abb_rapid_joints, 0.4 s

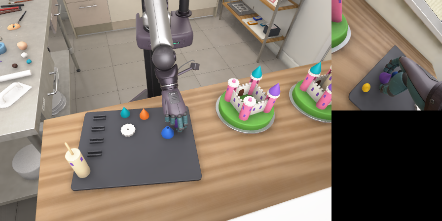R joints 9 37 11 98 12 10 -25, 629 36 24, 0 0 -100, 98 21 0, 41, tips 15 17 124, 23 74 125, 6 74 125, -10 40 66, -21 39 60. Torso joints 658. Camera 1131 -51 678, -65 5 -76, 9 100 -1
MoveAbsJ [8.6,36.8,10.8,97.7,11.6,10.0,-24.6], vmax, fine, tool0;
g_MoveTo 41.3;
Set_thumb [14.8,17.4,124.5];
Set_index [23.5,73.6,125.4];
Set_middle [5.9,73.9,125.3];
Set_ring [-9.5,40.2,65.6];
Set_little [-21.4,39.0,59.8];
Set_torso [657.6];

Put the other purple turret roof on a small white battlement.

MoveAbsJ [8.7,36.9,10.9,97.7,11.6,9.7,-24.7], vmax, fine, tool0;
g_MoveTo 17.7;
Set_thumb [14.9,23.7,124.6];
Set_index [23.5,66.0,125.4];
Set_middle [5.9,66.3,125.3];
Set_ring [-9.5,40.3,65.5];
Set_little [-21.1,39.1,59.1];
